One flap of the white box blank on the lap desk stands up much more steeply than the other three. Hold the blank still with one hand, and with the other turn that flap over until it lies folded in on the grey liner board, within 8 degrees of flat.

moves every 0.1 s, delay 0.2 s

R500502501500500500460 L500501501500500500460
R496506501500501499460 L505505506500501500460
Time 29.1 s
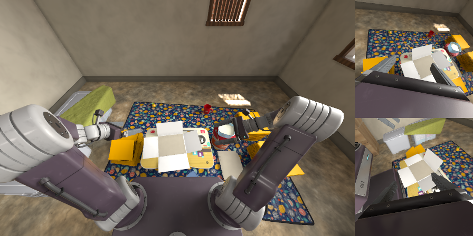C550 R549639341422561512517502599110e573555299 L432633348535568565590495457110e438541275

R490514501499502498460 L512510515500502501460
R483523502499503498460 L520516524499502501460
R478530503500505497470 L525520530499503501460
R475533503500505496500 L528522533499504501460
R474534502499505495500 L529523534500504502467
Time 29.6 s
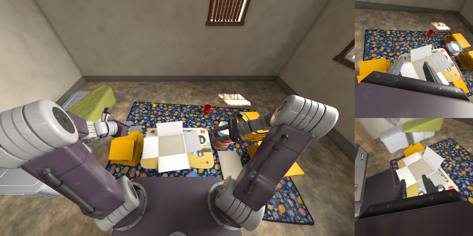C550 R543646341424563514520503598041e571555300 L438637355536569563589495455048e437542279

R474534502499506495500 L530523535500503502500
R474534502499506496500 L529523535500503501500
R475534502499506496500 L529524535500504501500
R475534503500506496500 L529524535500504501500
R475534503500505495500 L528524534500503502500
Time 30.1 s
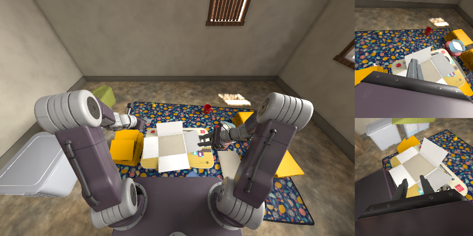C550 R529663342431569520530502595040e566558307 L453649373538571559586497449000e438549297

R475535502499505495500 L528525534500503502500
R475535502499506496500 L528525534500504501500
R475534502500506496500 L528526535500504501500
R475534502500506496500 L528527534500503502500
R476534503500506496500 L527527534500503502500
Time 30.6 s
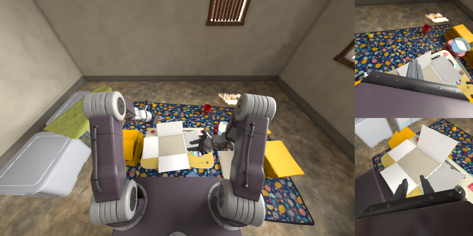C550 R515681343438575526539501592040e557567319 L469662391541573556582498442000e444562315

R478532503500505496500 L525526531500503501500
R481528503500504496500 L521523528500503501500
R485523503500504497500 L516519522
R489517502500503498500 L512515517500501500500
R493511501500502499500 L507509512501501500500
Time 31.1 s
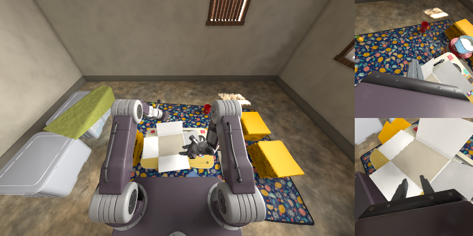C550 R504697343446579530547498588040e541580328 L482675406542574552578500437000e452579326

R497505501
hold
L500501502
hold
hold
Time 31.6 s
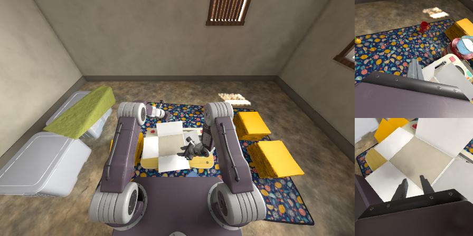C550 R501701343448580531549498587040e535584329 L484678409542574552577500437000e453585329

hold
R500502501
R500503502
hold
hold
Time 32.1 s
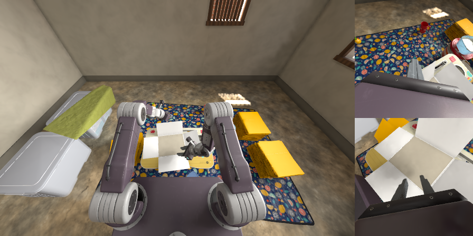C550 R501701343448580531549498587040e535584329 L484678409542574552578500437000e453585329

hold
R500505500
R499511500
R499514501
R500512501
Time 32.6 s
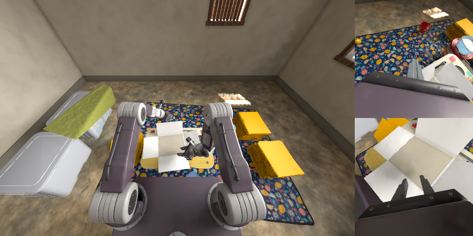C550 R501702343448580531549498587040e535585330 L484678409542574552578500437000e453585329

R500509501
R500508500
R500507500
R500505501
R500503501
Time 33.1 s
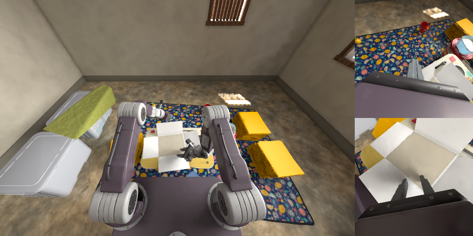C550 R501707343448580531549498587040e535591331 L484678409542574552578500437000e453585329

hold
hold
R500502500
R500503500
R500504501
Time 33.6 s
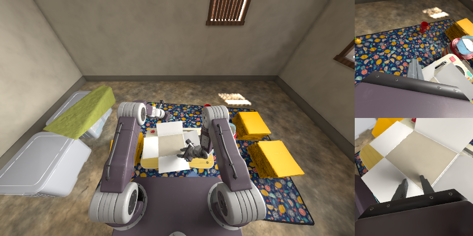C550 R501708343448580531549498587040e535592331 L484678409542574552578500437000e453585329

R500505501
R500505501499500499500
hold
hold
hold
L500515505499500500500
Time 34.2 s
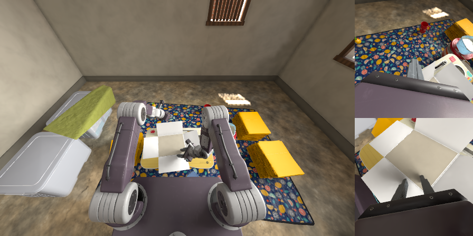C550 R501708344449580531549498587040e535592332 L484678409542574552578500437000e453585329

R500504500 L499528507
L499528506
L499520504
L500511497
L500504490500501501500
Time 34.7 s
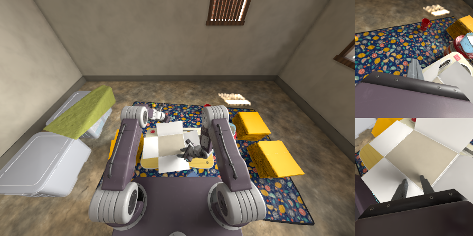C550 R501708343449580531549498587040e535591331 L484687410543574552577500437000e453592331

R500503500 L500496484499501501500
L501492479498502501500
R500504500 L501492472498503501500
L502496466498503501500
L503504463498503501500
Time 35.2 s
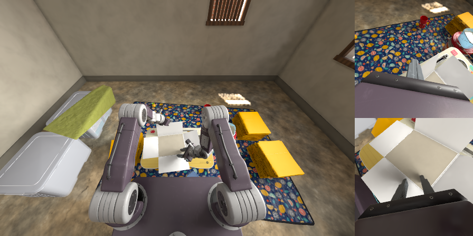C550 R501708343449580531549498587040e534591331 L484686402543575550576500435000e453588330

L506510463
L508515463498502501500
L508520463498502501500
L507526467499502501500
L505529472499502500500
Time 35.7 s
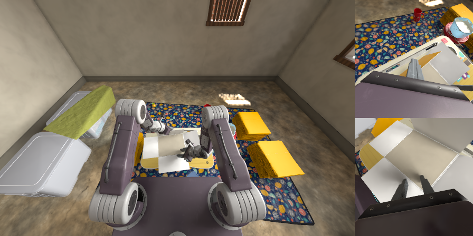C550 R501708344449580531549497587040e535592332 L486688382543577547574500432000e455579326

R500505500 L504528479499502500500
L502524484
R500504501 L501520490499501500500
L501517494
L501514496
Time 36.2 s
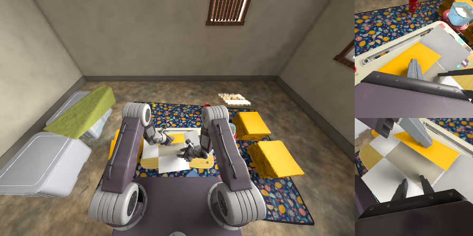C550 R501708344449580531549498587040e535592332 L489701369544578545572500431000e458586329

L501511498
L500508499
L500507499
L500505500
hold
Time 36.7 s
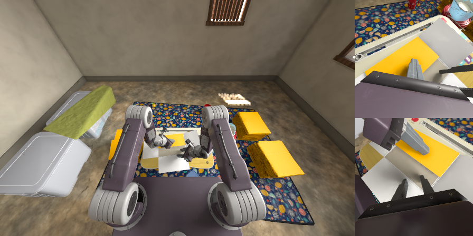C550 R501708344449580531549498587040e535591332 L489706368544578545572500430000e458591331

hold
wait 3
L500503502
hold
hold
hold
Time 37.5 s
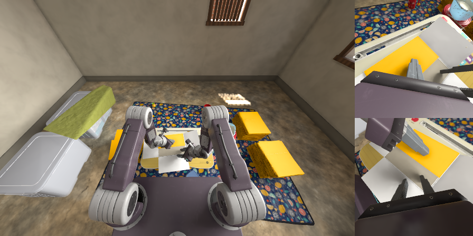C550 R501708344449580531549498587040e535591332 L489707368544578545572500430000e458592331

hold
R500500500
R500495500 L500501500
R500488501 L500498500
R500483501 L500493501
R500483501 L500483501
R500486500 L500477501
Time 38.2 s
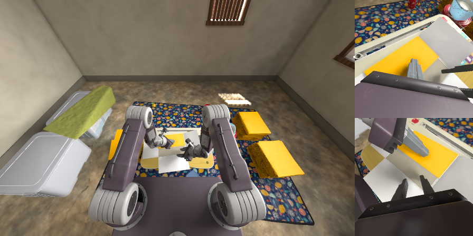C550 R501705343449580531549498587040e535588330 L489707367544578545572500430000e458592331

R500492500 L500484500
hold
hold
hold
R507489501500500500540 L493490500500500501540
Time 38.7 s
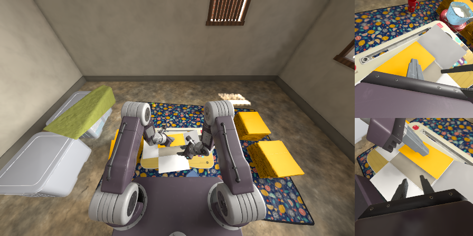C550 R501699343449580531549498587040e535581328 L489699367544578545572500430000e458584328

R515477501500500500540 L485477499500500501540
R523469501500500500540 L478468497500501500540
R527466501500500500532 L473466495499501499540
R530465501 L469466493499500500540
R531467501 L469467492500500500540
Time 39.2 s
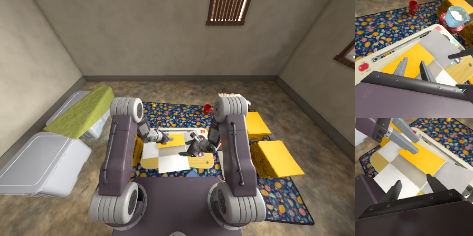C550 R508688343449580531549497587080e541573324 L482688366544578545571500430054e453575324

R527473501 L473473493500500500530
R521480501 L479480494
R512490501 L488490497
R505497501
hold
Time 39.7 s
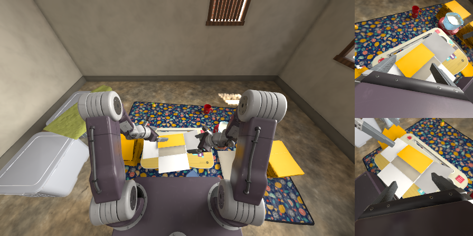C550 R522672344449580531549497587110e553557311 L468672362544578545571500430110e442561313

hold
hold
hold
hold
hold
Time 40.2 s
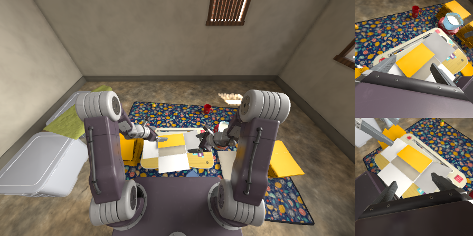C550 R522672344449580531549497587110e554557310 L468672362544578545571500430110e442560312

hold
hold
hold
hold
hold
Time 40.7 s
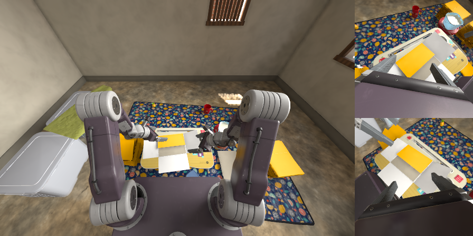C550 R522672344449580531549497587110e554557310 L468672362544578545571500430110e442560312

done
